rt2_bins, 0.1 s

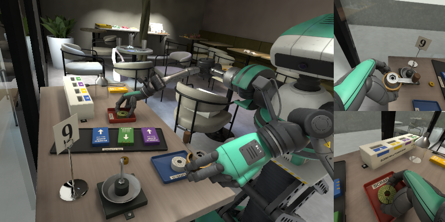R 558 -487 23, 46 25 -85, 48 -88 1, 48, tips 14 13 124, 24 76 125, 7 76 125, -10 43 56, -22 41 51. L 562 80 180, 18 -62 -76, -96 -29 1, 45, tips 16 -16 124, 24 -76 126, 6 -76 125, -10 -43 56, -22 -42 51. Camera 811 326 460, -47 -77 -43, -88 47 12

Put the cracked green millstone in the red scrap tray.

0 127 128 133 128 128 128 121 128 127 128 128 129 128 128 129 128 128 128 128 128 128 128 128 128 128 128 128 128 174 128 128 128 128 128 128 128 128 128 128 128 128 128 128 128
